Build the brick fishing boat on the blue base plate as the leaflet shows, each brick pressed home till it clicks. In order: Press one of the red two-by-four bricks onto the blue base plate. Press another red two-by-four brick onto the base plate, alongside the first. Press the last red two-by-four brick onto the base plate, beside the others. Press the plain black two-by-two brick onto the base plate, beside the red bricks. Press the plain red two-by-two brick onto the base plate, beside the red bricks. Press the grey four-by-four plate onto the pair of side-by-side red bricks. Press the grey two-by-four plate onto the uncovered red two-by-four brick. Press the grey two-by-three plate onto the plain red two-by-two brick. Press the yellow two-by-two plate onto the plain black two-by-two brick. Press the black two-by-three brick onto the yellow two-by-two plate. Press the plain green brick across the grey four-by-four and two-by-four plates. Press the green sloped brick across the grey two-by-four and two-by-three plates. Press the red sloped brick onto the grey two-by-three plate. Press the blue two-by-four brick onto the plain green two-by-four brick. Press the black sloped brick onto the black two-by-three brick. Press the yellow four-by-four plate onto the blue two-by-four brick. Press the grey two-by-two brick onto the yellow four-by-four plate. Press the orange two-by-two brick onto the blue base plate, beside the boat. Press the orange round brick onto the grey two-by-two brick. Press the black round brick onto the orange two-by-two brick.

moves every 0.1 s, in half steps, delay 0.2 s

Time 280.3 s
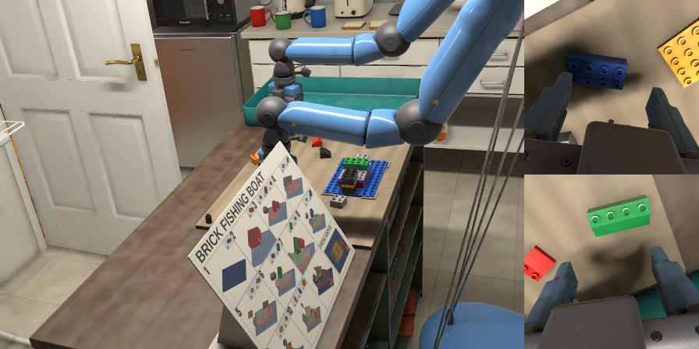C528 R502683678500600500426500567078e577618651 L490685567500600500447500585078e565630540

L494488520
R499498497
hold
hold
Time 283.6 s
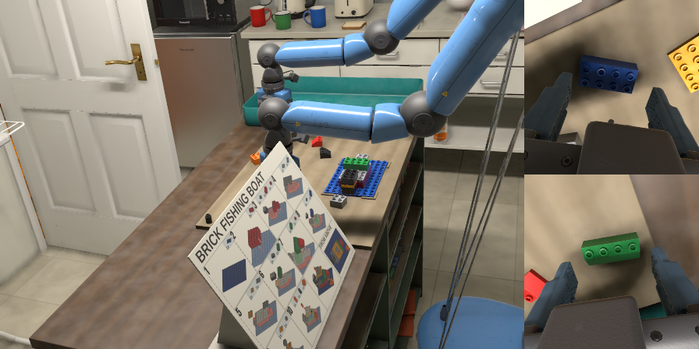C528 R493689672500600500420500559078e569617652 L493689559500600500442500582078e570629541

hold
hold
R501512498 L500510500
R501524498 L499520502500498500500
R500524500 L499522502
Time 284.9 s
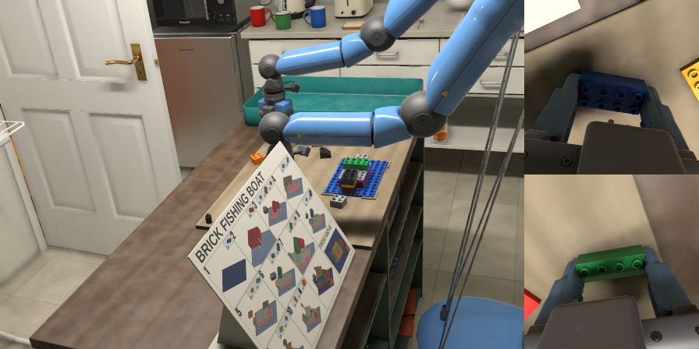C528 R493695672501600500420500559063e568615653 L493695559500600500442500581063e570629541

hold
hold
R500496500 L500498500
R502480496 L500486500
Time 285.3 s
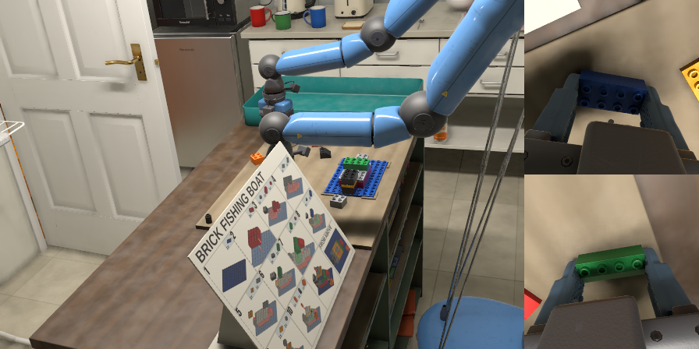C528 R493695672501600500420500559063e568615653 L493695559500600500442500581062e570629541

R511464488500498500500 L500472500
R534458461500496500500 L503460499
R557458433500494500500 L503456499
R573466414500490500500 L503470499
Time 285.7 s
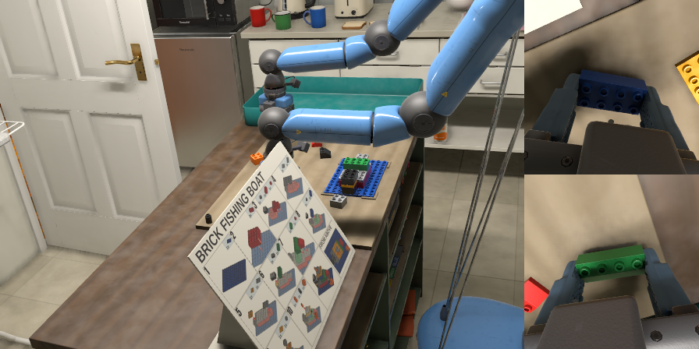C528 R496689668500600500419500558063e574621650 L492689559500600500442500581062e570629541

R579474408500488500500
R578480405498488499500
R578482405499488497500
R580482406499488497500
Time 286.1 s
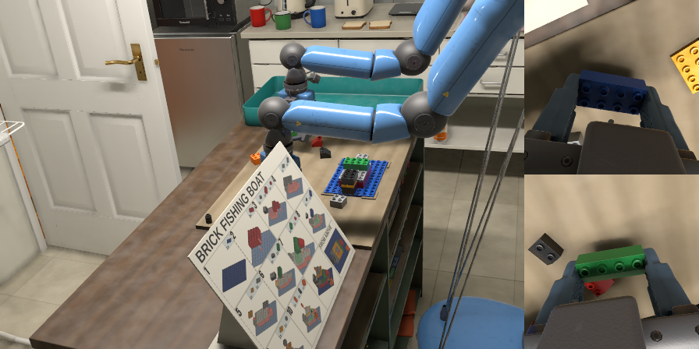C528 R513682648499600500414499551063e592633640 L493686559500600500442500581062e570629541

R580480406498488499500
R581480404498488499500 L500498500
R578482405498488499500
R575490410498490499500
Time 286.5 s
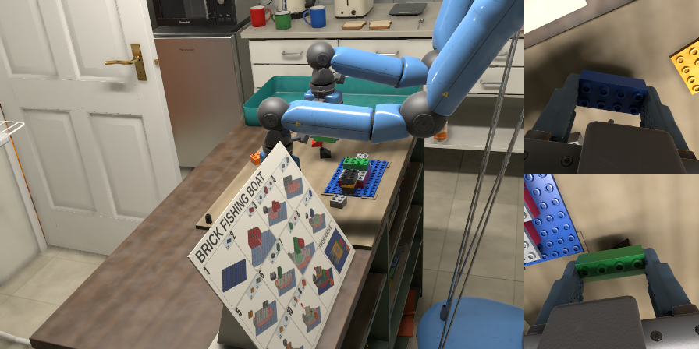C528 R530678628499600500410499543063e608639635 L493686559501600500442500581062e570629541

R569502418501492498500
R547518443501494498500
R524528470498496499500
R510520489
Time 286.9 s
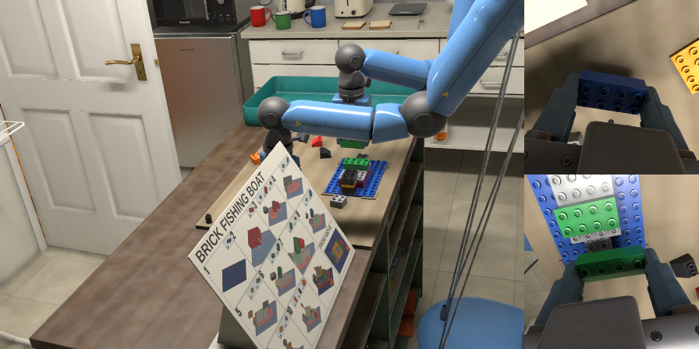C528 R544678611500600501407499538063e618641633 L493686559500600500442500581062e570629541

hold
hold
hold
hold
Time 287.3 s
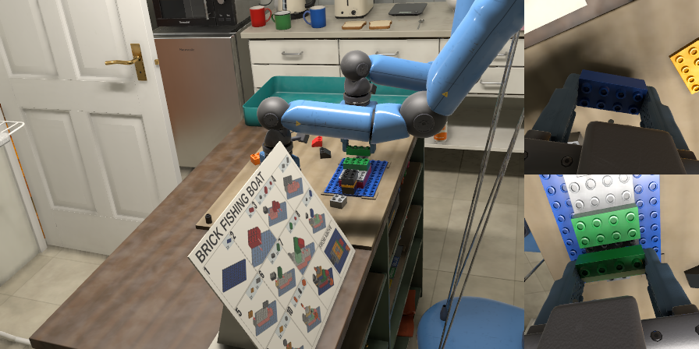C528 R545680610500600500407500537063e619641633 L493686559500600500442500581062e570629541

hold
R498500499
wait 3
R501510498
R501520498500502500500
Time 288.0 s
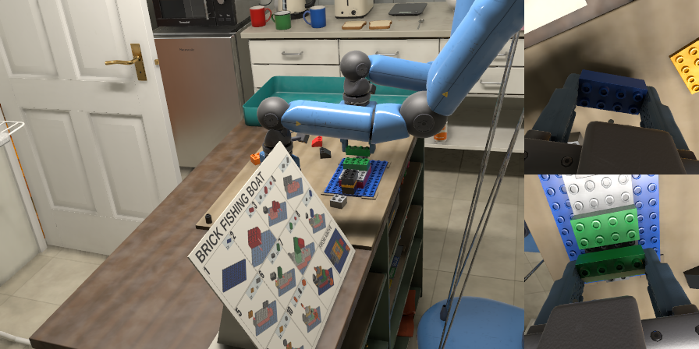C528 R545680610500600500407500537063e619641633 L493686559500600500442500581062e570629541

R498522499
R498518499
R499512497
R501506498
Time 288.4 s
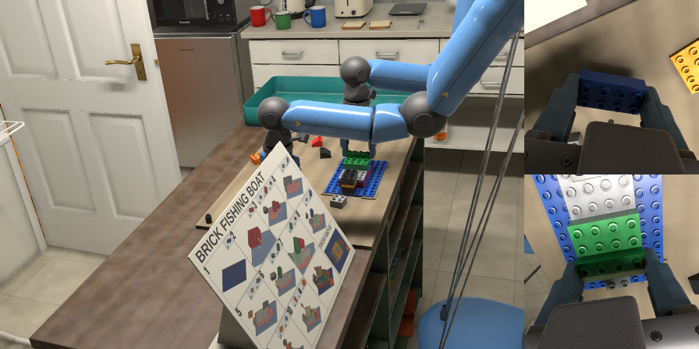C528 R545685610500600500407500538063e620641633 L493686559500600500442500581062e570629541

R500504500
R500506500
R500510500
R500512500
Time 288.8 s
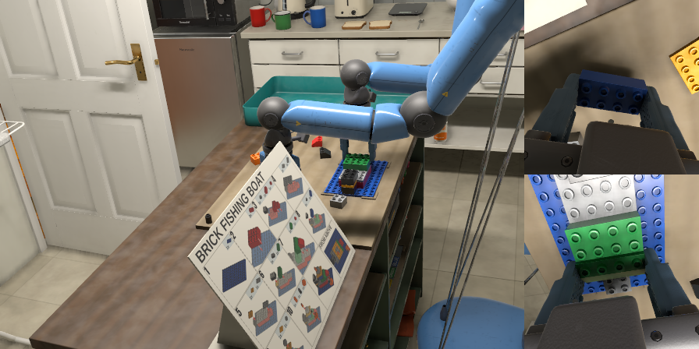C528 R545686609500600500407500538063e620641634 L493686559500600500442500581062e570629541

R500518500
R500524500
R500520500
hold
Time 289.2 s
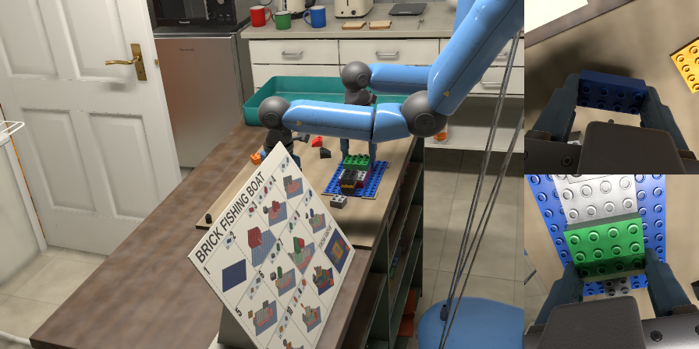C528 R545687609500600500407500537063e620641634 L493685559500600500442500581062e570629541

R500512500
R502504501
R502502501
hold
hold
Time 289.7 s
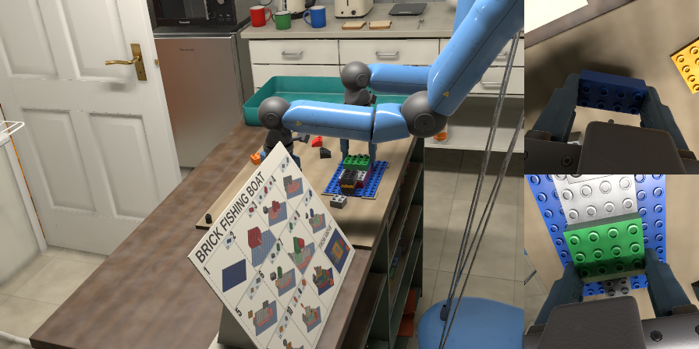C528 R545687609500600500407500538063e620641634 L493686559500600500442500581062e570629541

R500502500498500499510
R500502500498500499509
hold
hold
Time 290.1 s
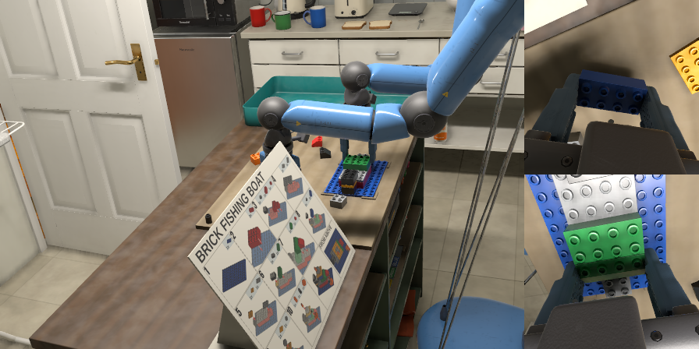C528 R545687609500600499407500537063e620641634 L493685559500600500442500581062e570629541

hold
hold
R502496501
R502482501
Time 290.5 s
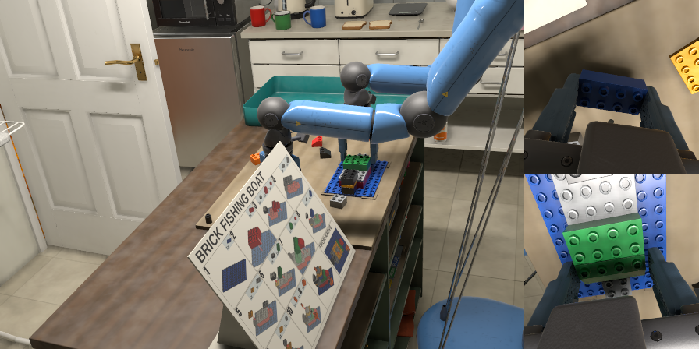C528 R545687609500600499407500537072e620641634 L492686559501600500442500581062e570629541

R499466502500502500500
R491460518500512500500
R483466538500526500474
R468480567500546500500
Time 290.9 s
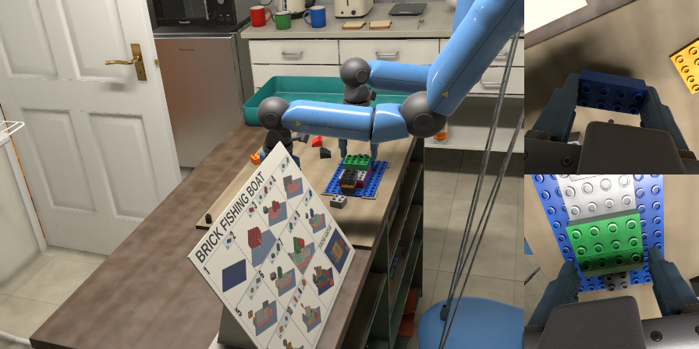C528 R545682610500600499408500539072e619641634 L493686559500600500442500581062e570629541

R457496593503564499500
R455506601503574499500
R456510599502578501500
R454512598502578501500
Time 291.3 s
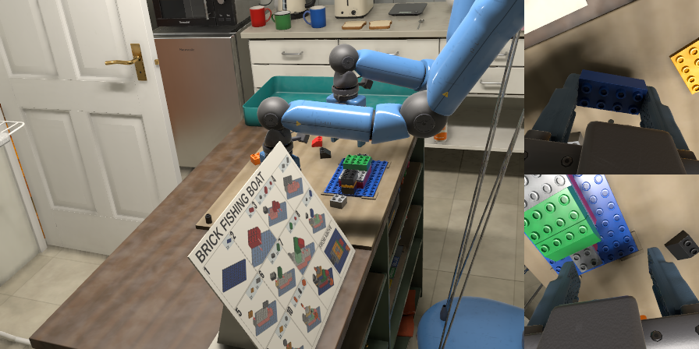C528 R537679626500600500430500572058e613640635 L493686559500600500442500581062e570629541

R454514598502576501500
R454520598500574500500
R458526591500566500500
R471532566502546501500
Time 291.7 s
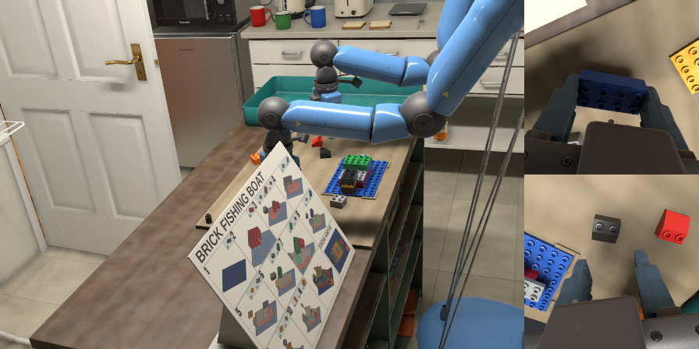C528 R527682648500600500482500598046e603638640 L493686559500600500442500581062e570629541

R484534535502526501500
R494522512502512501500
hold
hold
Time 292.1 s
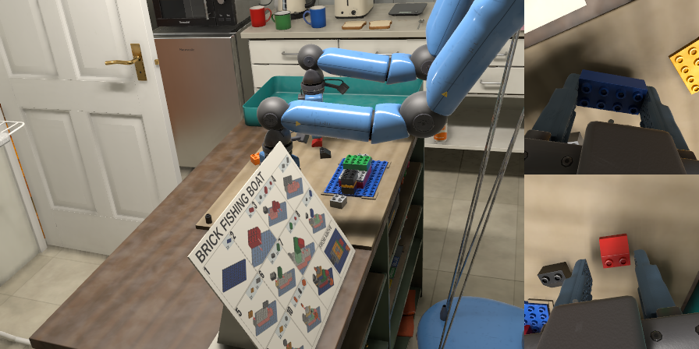C528 R521689661501600499513501599046e599636644 L492686559501600500442500581062e570629541

hold
R500514500
R499526502
R500526500
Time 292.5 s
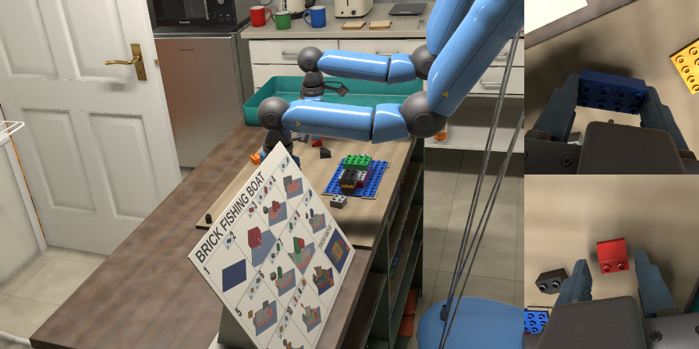C528 R521690660500600500513500599046e599636643 L493686559500600500442500581062e570629541

R500518500500502500460
R501510498500502500460
R500502500500500500460
R502500501500500500461
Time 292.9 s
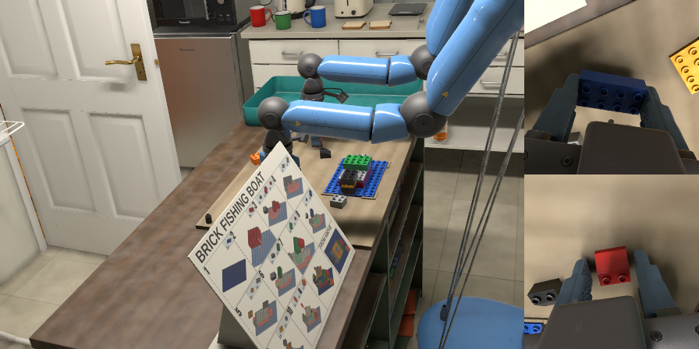C528 R521695661500600500514500599045e599636643 L492686559500600500442500581062e570629541

hold
hold
R501496498
R503482495500506500500
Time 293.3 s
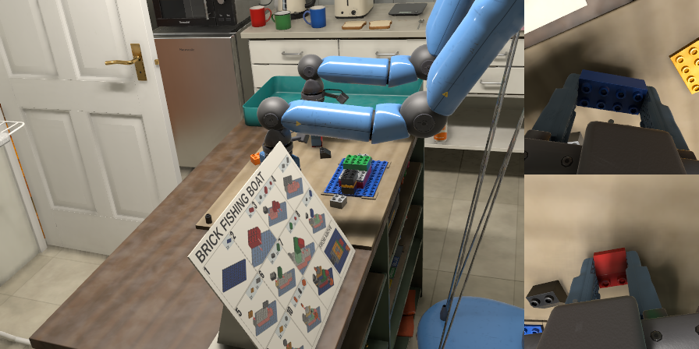C528 R521695661500600500514500599031e599636643 L493686559500600500442500581062e570629541

R507466490500516500500
R518458469500538500500
R532456447500560500500
R539464437500570500500
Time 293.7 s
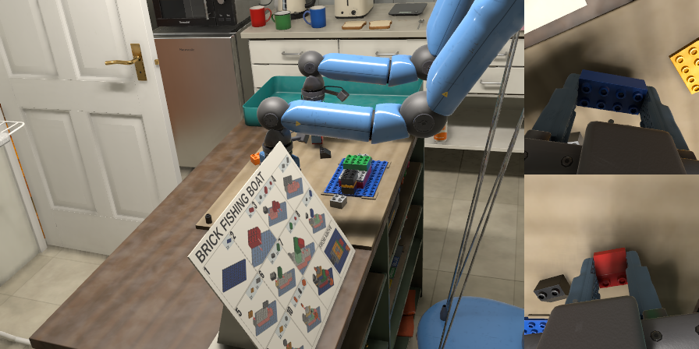C528 R522690659500600500524500597031e601637642 L492686559501600500442500581062e570629541

R539474437500574500500
R537480440498576499500
R535482444498576499500
R534482443500576500500
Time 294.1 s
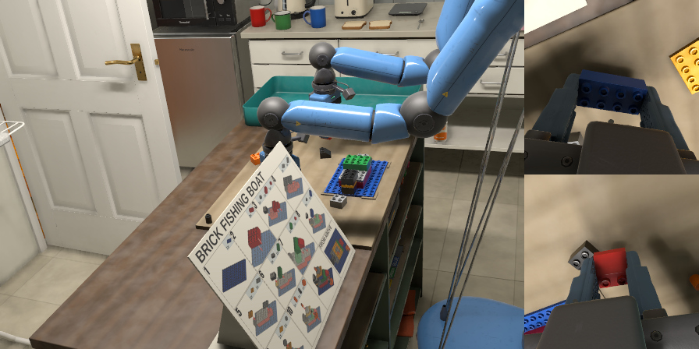C528 R530683645500600501570500571031e610639638 L493686559500600500442500581062e570629541

R535482441500574500500
R537482440498574499500
R538484439498576499500
R540490435500572500500
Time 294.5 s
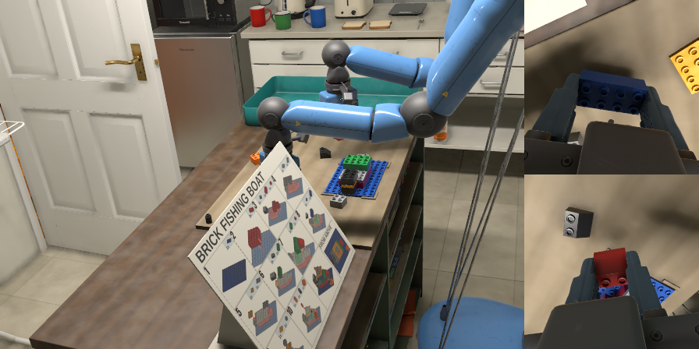C528 R538679633500600501598500521031e616641636 L492686559501600500442500581062e570629541

R541498438500566500500
R527512456497548501500
R515524476498526499500
R505518491500512500500
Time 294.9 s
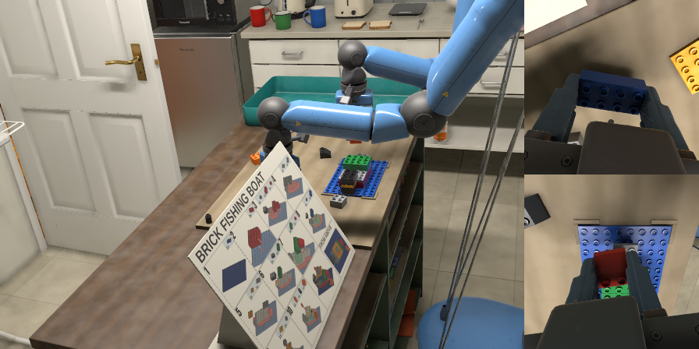C528 R547677619500600501595500470031e622641635 L493686559500600500442500581062e570629541

R501506498
hold
hold
R500510500498500499500
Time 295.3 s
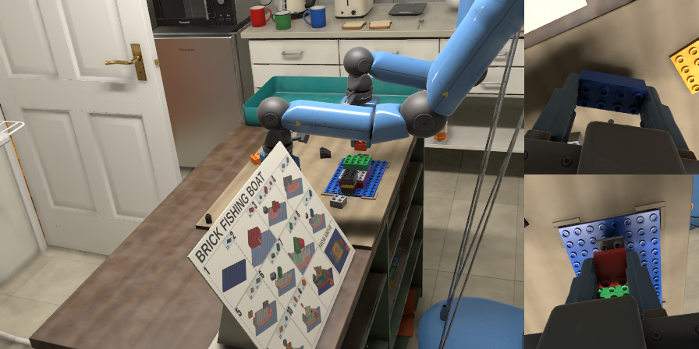C528 R548680617500600500593500462031e624641635 L492686559500600500442500581062e570629541

R500522500
R500522500
R501516498
R499512497
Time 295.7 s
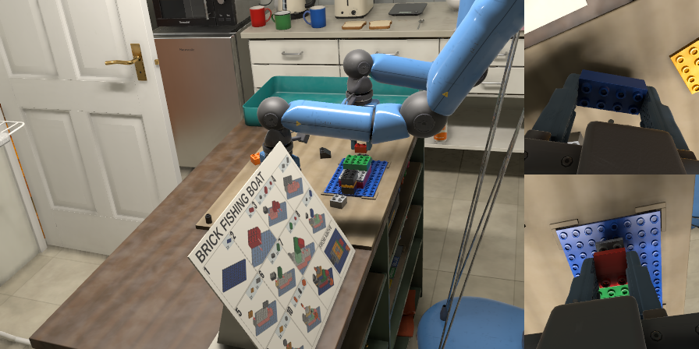C528 R548684617500600499593500462031e624641635 L493686559500600500442500581062e570629541

R498508499
R500506500
R500506500
R500508500
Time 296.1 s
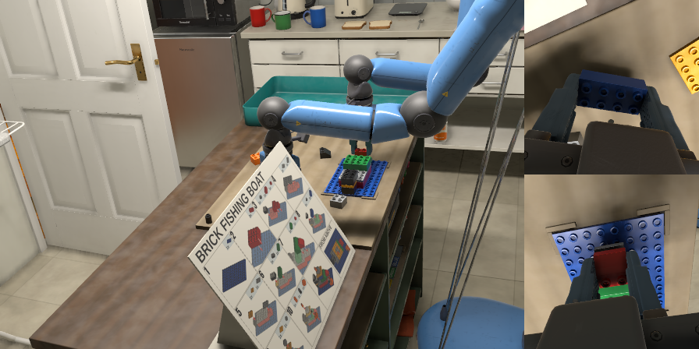C528 R548686617500600500593500462031e624641635 L493686559500600500442500581062e570629541

R500514500
R500518500
R500518500
R500520500
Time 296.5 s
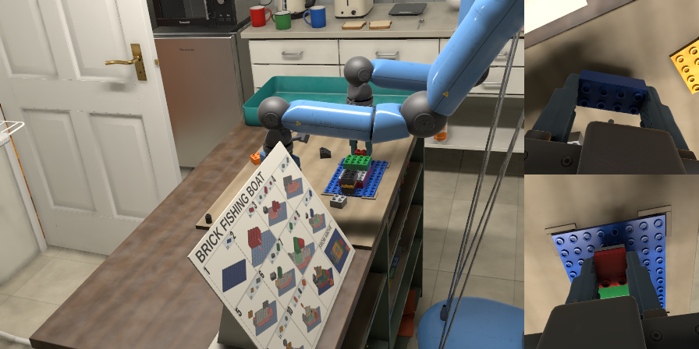C528 R548687617500600500593500462031e624641635 L493685559500600500442500581062e570629541

R500518500
R500512500 L497502501500500500500
R500506500
R500504500
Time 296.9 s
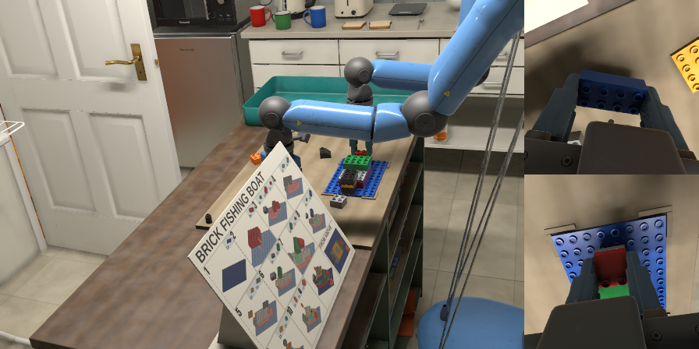C528 R548687617500600500593500462031e624641635 L493685559500600500442500581062e570629541

hold
hold
R500504500500498500510
R500504500500498500509
hold
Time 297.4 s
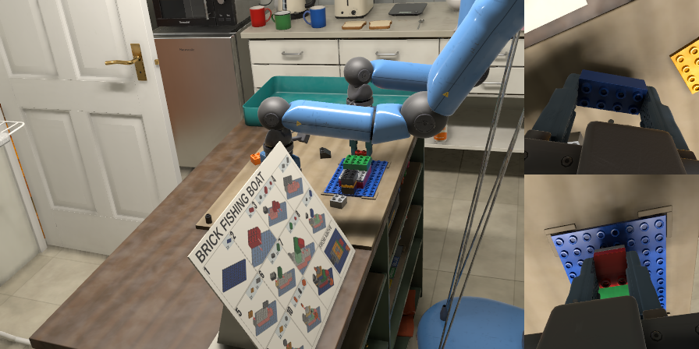C528 R548687617500600500593500463031e625641636 L493686559500600500442500581062e570629541

hold
hold
hold
R501490498
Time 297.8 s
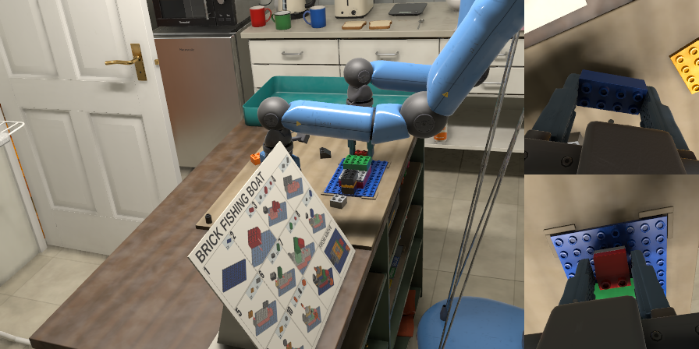C528 R548688617500600500593500463040e625642636 L493686559500600500442500581062e570629541

R501474498
R505462507500498500500 L504494502
R514458521500494500500 L512484508500498500500
R533462541500488500490 L529478526500492500500
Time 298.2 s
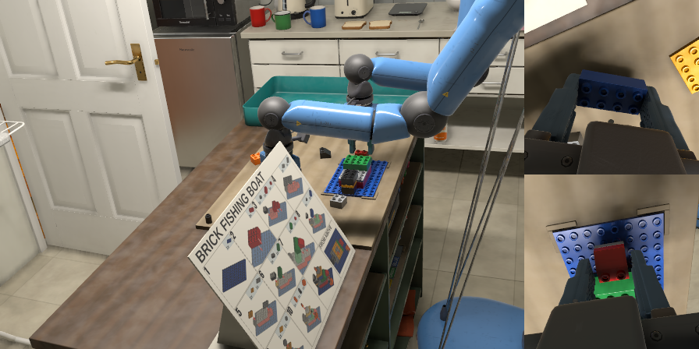C528 R548683617500600499593500464040e624641636 L493685559500600500442500581062e571629541

R553474568500480500500 L555478546500484500500
R566484586500472500500 L575480563500478500500
R571490590502468501500 L586480573500474500500
R571496590502468501500 L589482577500470500500
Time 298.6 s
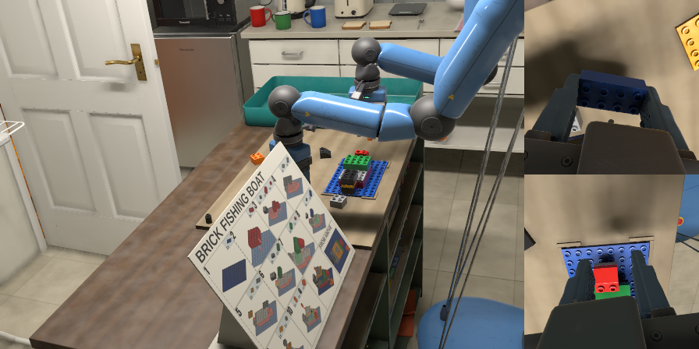C528 R558676631500600499598500478040e635641637 L503681568500600500433500574062e579633543

R570498592503468499500 L588484574500468500500
R567496588504468497500 L588484574501468498500
R564496585503472499500 L587484576501468498500
R555498573503478499500 L583488574500470500500
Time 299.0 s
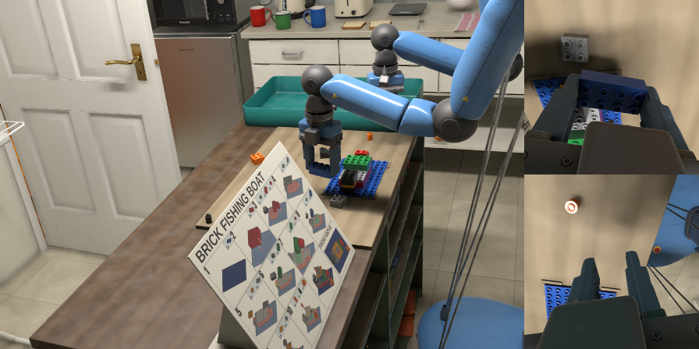C528 R574675651500600499600500502030e648640632 L523676585499600500417500556062e590637545

R541498555503486499500 L582498569500476500500
R526500533501492498500 L564512555501482498500
L537526533501488498500
L513524514
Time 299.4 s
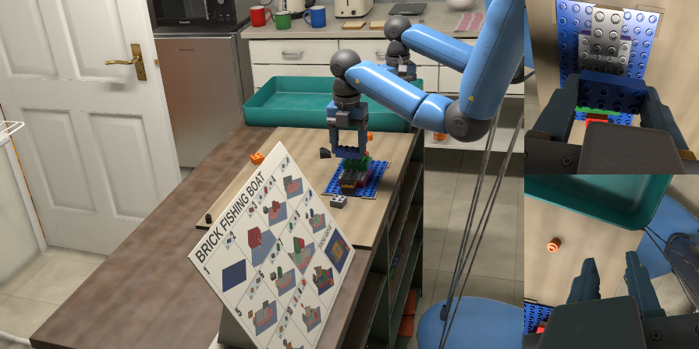C528 R583675663500600499599500514030e649639625 L540676600499600499408500540062e596638548

R497500501 L502512501
L500502500
hold
hold
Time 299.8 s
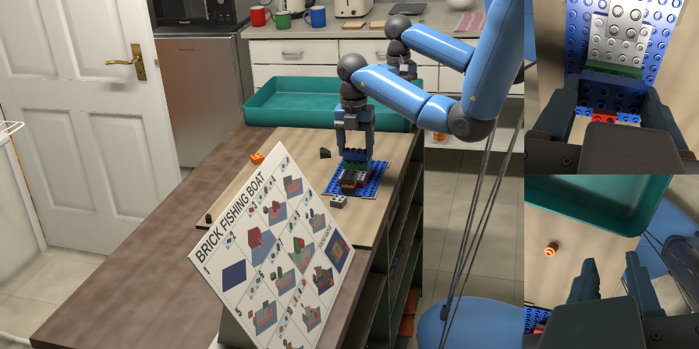C528 R583675664500600500599500515030e649639625 L542679602500600499407500538062e598638547

hold
L498504499
L498508499
L498508499
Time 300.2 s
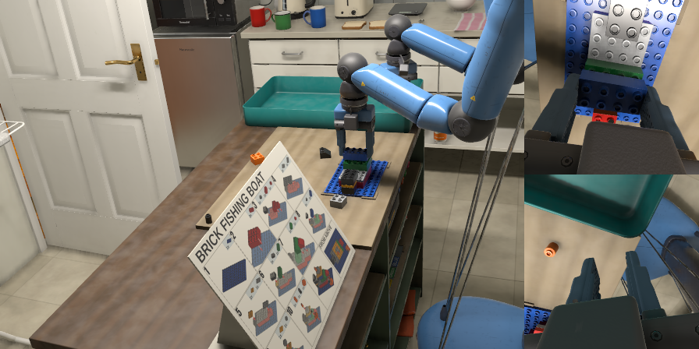C528 R583675664500600500599500514030e649639625 L542680602500600499407500538062e598638547

L500508500
L500510500
L500514500
R500500500 L500522500
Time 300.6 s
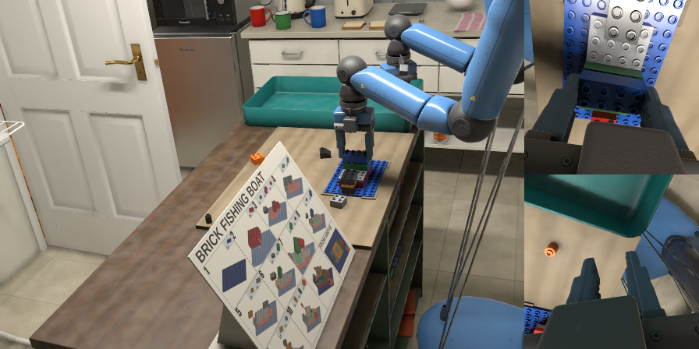C528 R583675664500600500599500514030e649639625 L542681602500600499407500538062e598638547

L500528500
hold
hold
L500512500
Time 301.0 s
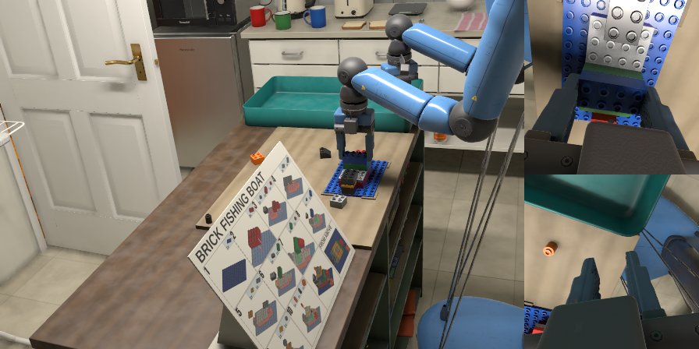C528 R583675663500600500599500514030e649639625 L542682602499600500407499538063e598638547

L500504500
L500502500
hold
hold
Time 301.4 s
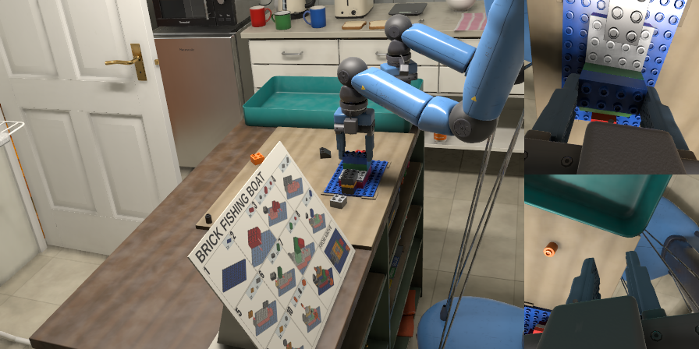C528 R583675664500600500599500514030e649639625 L542682602500600500407500538062e598638547

L500502500498500499510
L500502500498500499509
hold
hold
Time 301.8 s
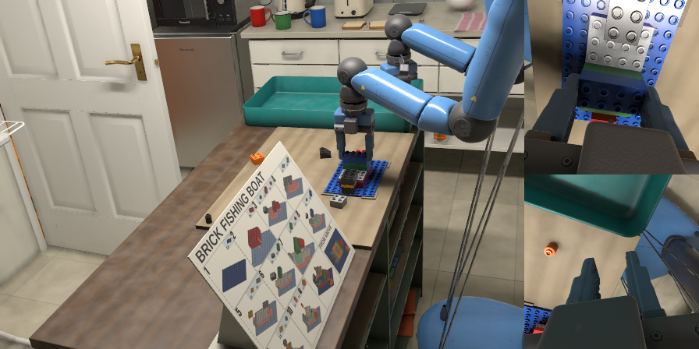C528 R583675664500600500599500514030e649639625 L542682602499600500407500538062e598638547

hold
hold
L500496500
L500482500
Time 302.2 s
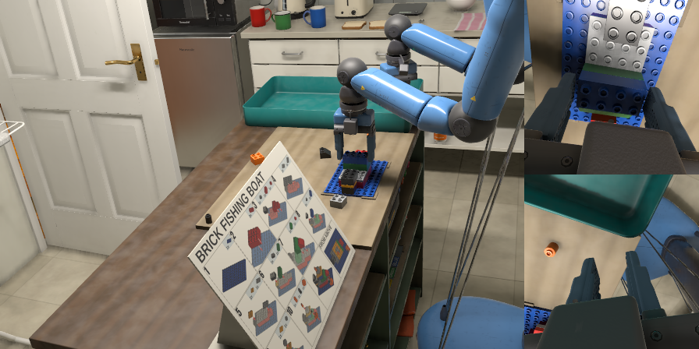C528 R583675664500600500599500514030e649639625 L542682602500600499407500538071e598638547

L500468504500502500500
L493464519500514500500
L483468538500532500474
L472482562500552500500
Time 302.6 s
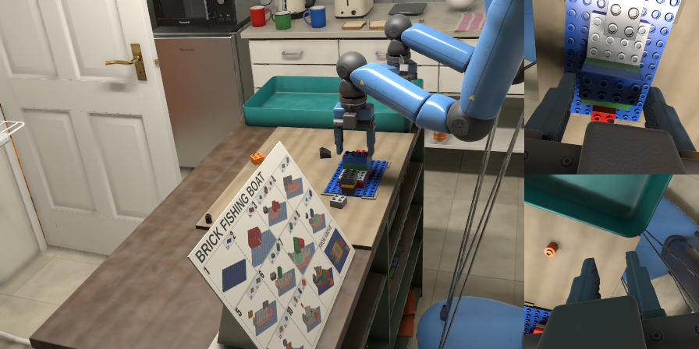C528 R583675664500600500599500514030e649639625 L541676604500600499409500542071e596637549

L466496579500566500500
L464504583500572500500
L465508581501574498500
L466514579503576499500
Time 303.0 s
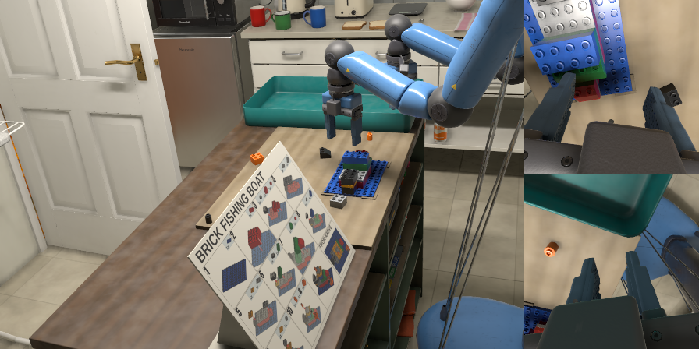C528 R583675664500600500599500514030e649639625 L534675619500600499438501578058e587631562

L467522577502574501500
L472538569502566501500
L476550555502556501500
L486552531502536501500
